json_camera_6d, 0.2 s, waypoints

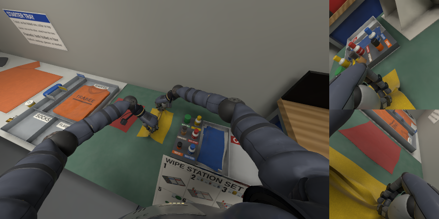R -27 2 835, -1 64 77, -93 -28 22, 0, tips 16 39 123, 21 53 125, 3 54 125, -13 48 122, -27 50 109. L -80 129 716, 2 65 76, -94 -26 24, 0, tips 16 -37 123, 21 -52 125, 4 -52 125, -12 -47 121, -27 -49 109. Base. Head -8 50. Camera 687, 0 -64 -77
{"right": {"position": [-0.027, 0.002, 0.835], "rotation": [-0.359, 0.716, -0.599, -0.933, -0.281, 0.223], "gripper": 0.000, "thumb": [0.016, 0.039, 0.123], "index": [0.021, 0.053, 0.125], "middle": [0.003, 0.054, 0.125], "ring": [-0.013, 0.048, 0.122], "little": [-0.027, 0.050, 0.109]}, "left": {"position": [-0.080, 0.129, 0.716], "rotation": [-0.352, 0.716, -0.602, -0.936, -0.258, 0.240], "gripper": 0.000, "thumb": [0.016, -0.037, 0.123], "index": [0.021, -0.052, 0.125], "middle": [0.004, -0.052, 0.125], "ring": [-0.012, -0.047, 0.121], "little": [-0.027, -0.049, 0.109]}, "base": [0.000, 0.000, 0.000], "head": [-0.137, 0.874]}

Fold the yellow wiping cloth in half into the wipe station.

{"right": {"position": [-0.027, -0.005, 0.828], "rotation": [-0.359, 0.715, -0.600, -0.933, -0.281, 0.223], "gripper": 0.000, "thumb": [0.016, 0.048, 0.120], "index": [0.020, 0.046, 0.123], "middle": [0.004, 0.050, 0.124], "ring": [-0.013, 0.047, 0.122], "little": [-0.027, 0.050, 0.109]}, "left": {"position": [-0.080, 0.126, 0.713], "rotation": [-0.352, 0.716, -0.603, -0.936, -0.258, 0.240], "gripper": 0.000, "thumb": [0.017, -0.046, 0.120], "index": [0.021, -0.045, 0.123], "middle": [0.004, -0.049, 0.124], "ring": [-0.012, -0.047, 0.121], "little": [-0.027, -0.049, 0.109]}, "base": [0.000, 0.000, 0.000], "head": [-0.135, 0.873]}
